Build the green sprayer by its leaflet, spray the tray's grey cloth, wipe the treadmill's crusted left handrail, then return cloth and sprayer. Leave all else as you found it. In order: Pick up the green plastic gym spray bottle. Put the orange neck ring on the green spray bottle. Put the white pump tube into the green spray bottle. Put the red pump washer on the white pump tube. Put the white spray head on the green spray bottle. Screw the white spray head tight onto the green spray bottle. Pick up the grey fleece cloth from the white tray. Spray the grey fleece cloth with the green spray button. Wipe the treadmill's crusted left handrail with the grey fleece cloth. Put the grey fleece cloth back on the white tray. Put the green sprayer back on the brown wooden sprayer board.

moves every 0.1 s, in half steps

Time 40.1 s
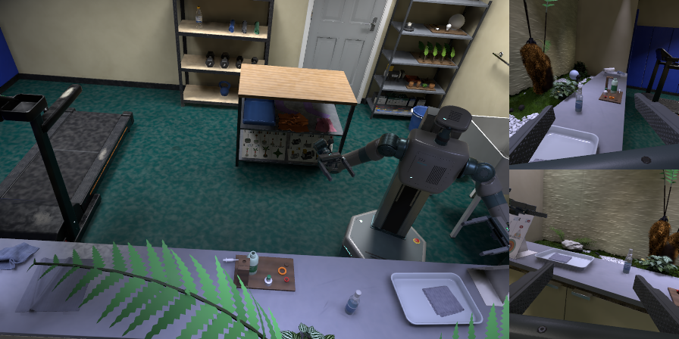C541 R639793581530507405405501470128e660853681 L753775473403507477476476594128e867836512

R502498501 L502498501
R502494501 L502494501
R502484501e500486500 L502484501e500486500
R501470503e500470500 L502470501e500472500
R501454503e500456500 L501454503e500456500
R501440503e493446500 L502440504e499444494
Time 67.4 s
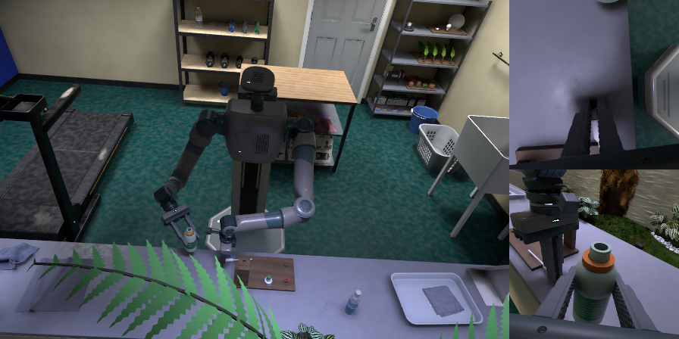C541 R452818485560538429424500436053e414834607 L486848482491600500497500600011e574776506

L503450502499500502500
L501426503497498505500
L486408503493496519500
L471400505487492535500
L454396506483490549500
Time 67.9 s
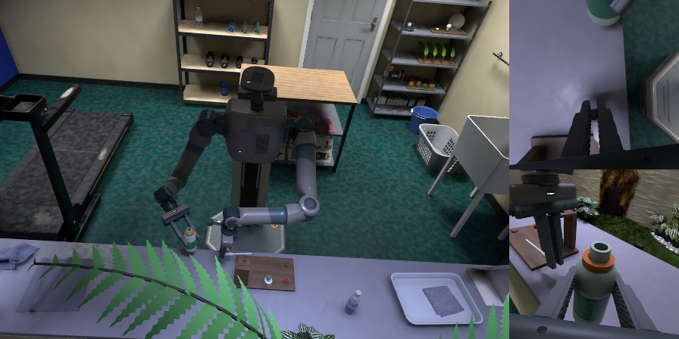C541 R452818485560538429424500436053e414834607 L484834482482598496494503600011e579771504

L447396509483488556500
L441394510483488560500
L441392510485488561500
L442390508484490563500
L444390509484490563500
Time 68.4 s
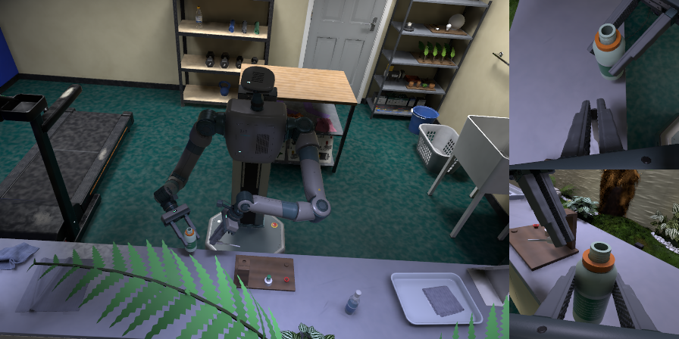C541 R452818485560538429424500436053e414834607 L472812484445582482483510598011e591776507

L446388511484492563500
L446386511485492564500
L446384511485492564500
L448384512485492564500
L449384513487494565500
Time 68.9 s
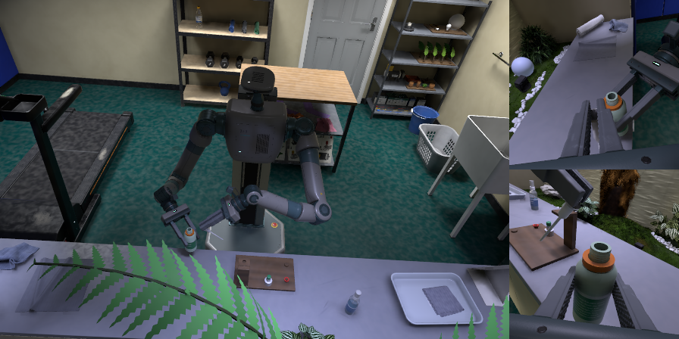C541 R452818485560538429424500436053e414834607 L461789486417548471472510596011e594789513

L451386514486494567500
L454394513486496567500
L456406513487496565500
L456418513487498565500
L461430513489498562500e424600586
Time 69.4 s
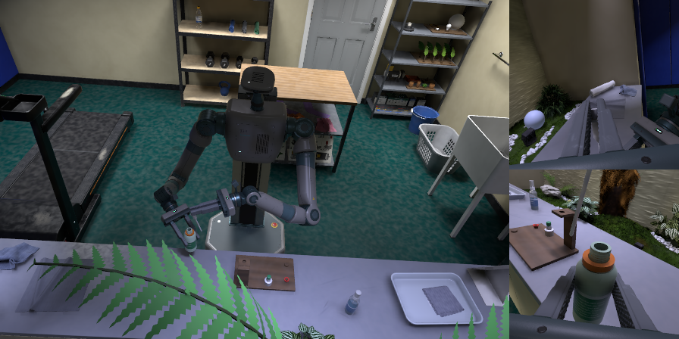C541 R452818485560538429424500436053e414834607 L451768488406504467467504594011e586807526

L472452511493498545500e437574569
L487474506496498526500e460544544
Le484518518
hold
hold
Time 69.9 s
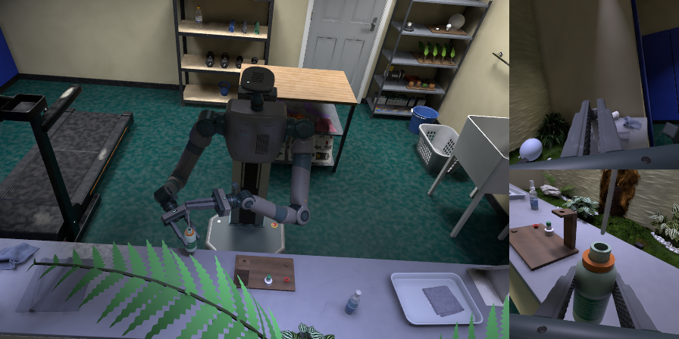C541 R452818485560538429424500436053e414834607 L447762489407484466466500594011e578817535

hold
hold
L503502502
L503506502498500499500e499506509
L503516502e498512515
L502522501e496516521
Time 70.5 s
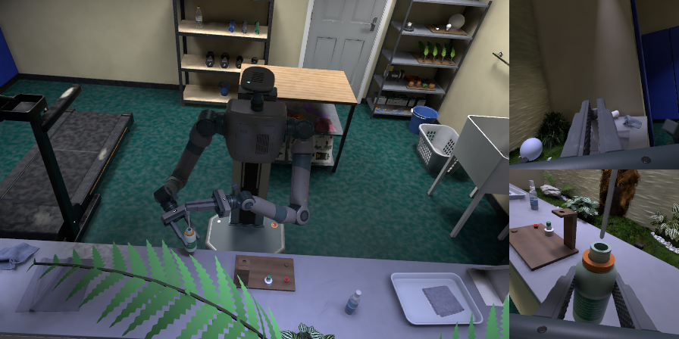C541 R452818485560538429424500436053e414834607 L447764489407485466466501594011e578818536

L502532501e497522527
L502538501e498524529
L503554502e507524530
L503566502e517520525
L503576502e527514522
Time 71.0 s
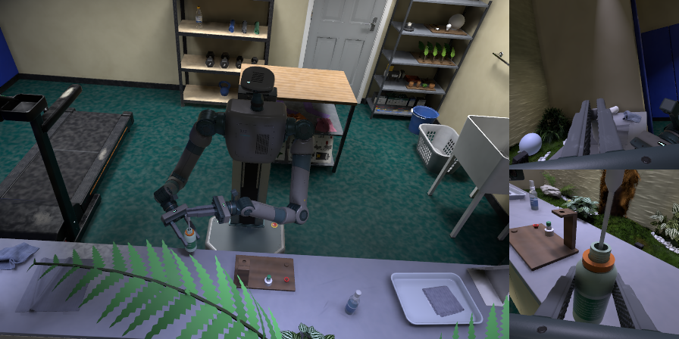C541 R452818485560538429424500436053e414834607 L447774489407485466466501594011e578823542

L503578502
L503574502
L502566504
L502552501
L502540501
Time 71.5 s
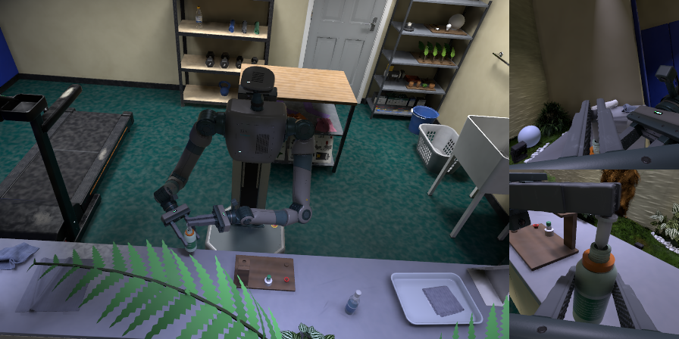C541 R452818485560538429424500436053e414834607 L447789489407484466466501594011e583825545

L501532503
L503530502
L503532502
L503532502
L502522501
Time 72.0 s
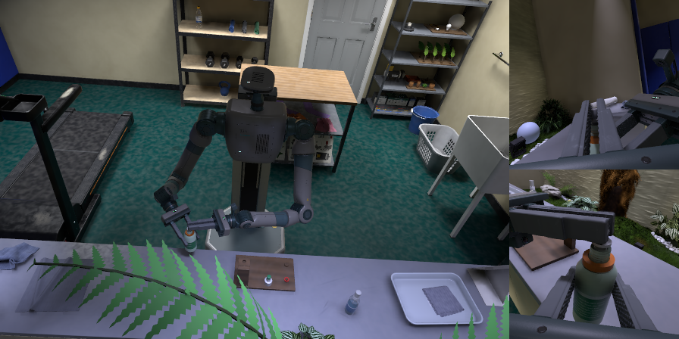C541 R452818485560538429424500436053e414834607 L447796489407484466466501594011e585825546

L502512501500500500521
hold
hold
hold
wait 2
L515492507
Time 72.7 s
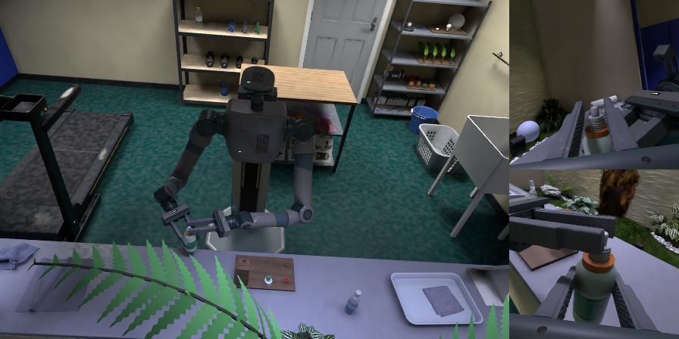C541 R452818485560538429424500436053e414834607 L447797489407485466466501594032e586825546

L529488511
L549484517501500498500
L567486517505500496500
L588500507516498486500
L604520493529496476500
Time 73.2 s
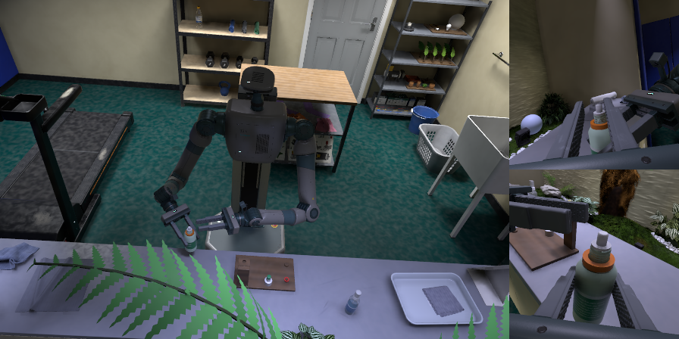C541 R452818485560538429424500436053e414834607 L459795491407491465465497594032e594826549

L614536480539494468500
L619544474544492464500
L621548470547488464500
L621548470547484464503
L623548471545480462500
